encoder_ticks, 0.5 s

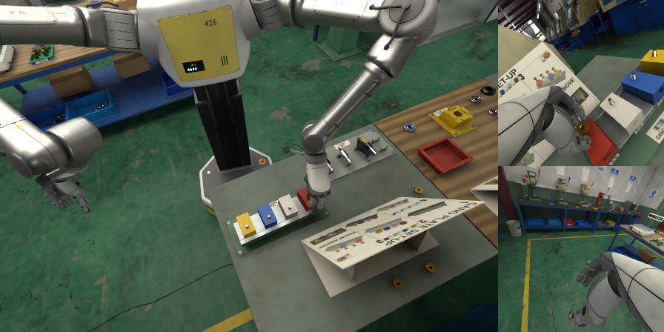R joints 116 71 -125 108 -93 90 -3, 541 -402 337, 35 -12 -93, -49 -87 -7, 51, tips 13 17 134, 26 84 135, 7 84 136, -11 43 71. L joints 92 60 -122 116 -150 46 -71, 555 256 106, 0 1 -100, -100 3 0, 25, tips 15 -29 134, 25 -70 136, 7 -69 135, -11 -46 60. Torso joints 840. Base. Camera 886 43 880, -55 3 -84, 18 98 -9
3370,2860,627,3280,987,3069,2015,51,13,17,134,26,84,135,7,84,136,-11,43,71,3089,2729,662,3364,337,2569,1238,25,15,-29,134,25,-70,136,7,-69,135,-11,-46,60,840,0,0,2048

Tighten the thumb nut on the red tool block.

3369,2860,627,3280,987,3069,2014,50,13,18,134,26,85,135,7,84,136,-11,44,71,3050,2671,751,3332,500,2817,1431,33,15,-26,134,25,-75,136,7,-75,135,-11,-44,65,840,0,0,2048
